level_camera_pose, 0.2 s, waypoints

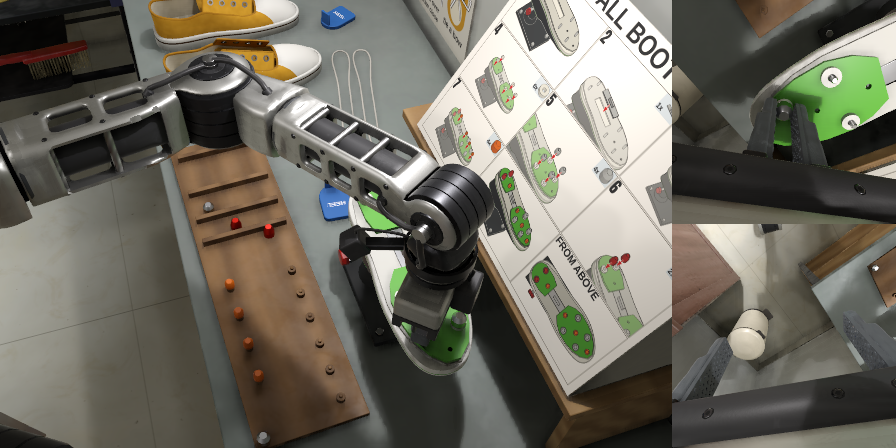R -146 518 91, 0 100 0, 9 0 100, 110. L 101 695 397, 0 100 0, 43 0 91, 16. Base. Camera 873, 0 79 61, 100 0 0
R464629273500600500509500600110 L525674349500600500543500591016 B500500500

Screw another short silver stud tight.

L525674349500600500543500590009
